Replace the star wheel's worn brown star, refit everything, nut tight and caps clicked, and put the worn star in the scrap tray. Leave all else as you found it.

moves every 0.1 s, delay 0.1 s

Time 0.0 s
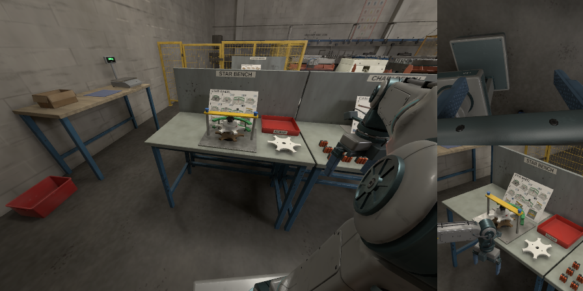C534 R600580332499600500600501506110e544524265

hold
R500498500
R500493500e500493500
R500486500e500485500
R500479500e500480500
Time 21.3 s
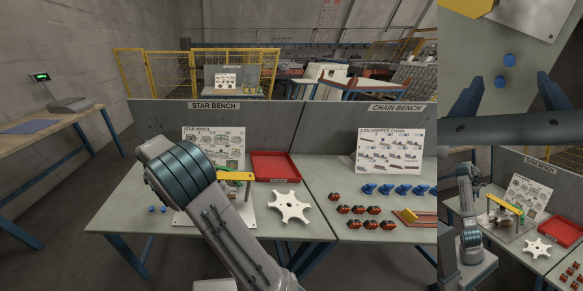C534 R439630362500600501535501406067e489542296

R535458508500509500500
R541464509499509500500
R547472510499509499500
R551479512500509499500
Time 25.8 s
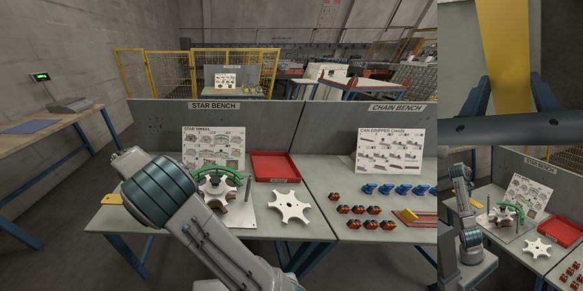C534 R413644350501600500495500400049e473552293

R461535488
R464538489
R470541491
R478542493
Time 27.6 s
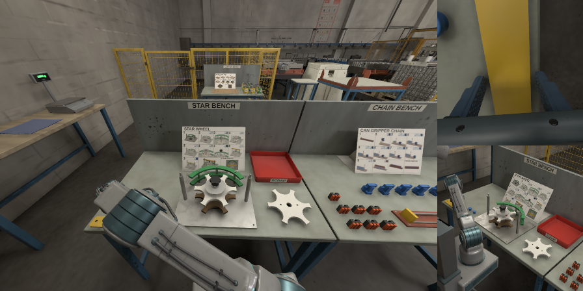C534 R396673345500600500495500400063e457575296

hold
R500491500
R503481500500502500500
R515473499500506500500
R528470499500509500505
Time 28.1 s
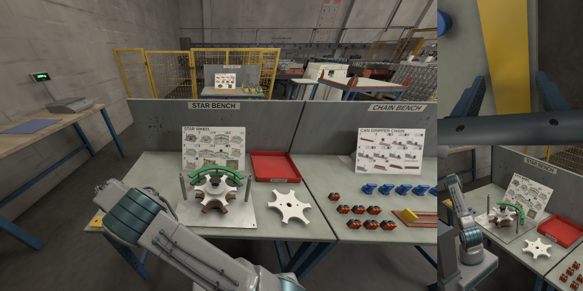C534 R399666345500600500491500400063e460569294

R538469499500512500500
R544472499500513500500
R547474500500513500500
R549476502500513500500
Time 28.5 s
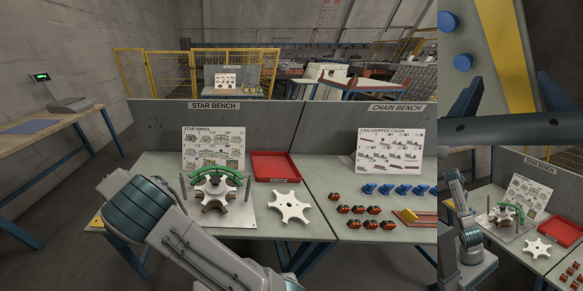C534 R414656345500600501475500403068e471553290

R549477503499514499500
R549478506499514499500
R549479508500513499500
R550479511500513499500
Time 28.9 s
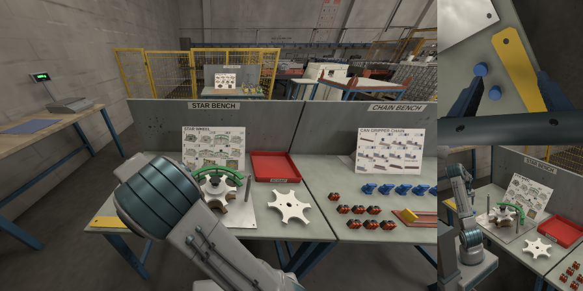C534 R435646347500600500456500410068e484542286

R549479513500513499500
R548480516500514500500e523486497
R547481519500514500500
R547482520500513499500
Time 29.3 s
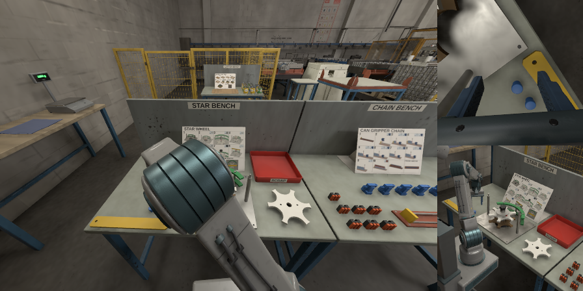C534 R456637352499600500439500421068e495535285

R547482522500513499500
R545482523500513500500
R544482525500514500500
R544482527500514499500
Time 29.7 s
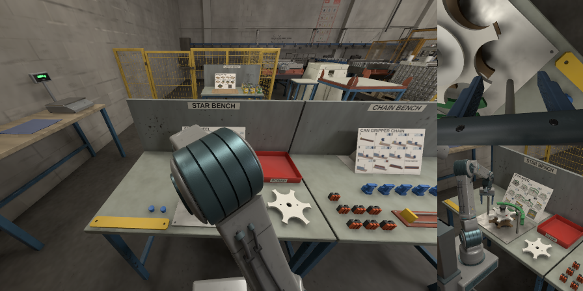C534 R476629362499600500424500435068e503532287

R543483527500513499500
R541484525500512500500
R533487520500510500500
R522492514500507499500
